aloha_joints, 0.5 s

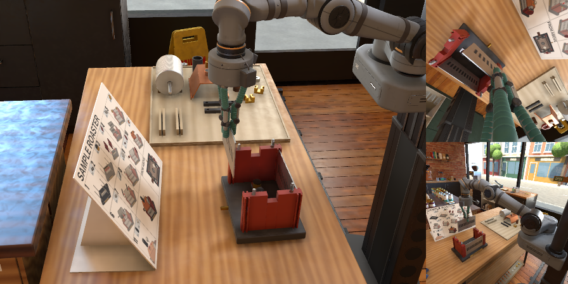R joints -79 66 62 31 -33 105 -112, 581 271 226, 0 1 -100, 100 3 0, 8. Torso joints 875. Base. Camera 742 1320 877, -10 -83 -54, -99 11 2
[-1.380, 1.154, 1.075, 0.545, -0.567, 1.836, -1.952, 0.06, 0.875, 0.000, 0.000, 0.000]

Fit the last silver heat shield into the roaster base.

[-1.474, 1.173, 1.106, 0.501, -0.579, 1.854, -1.891, 0.00, 0.876, 0.000, 0.000, 0.000]
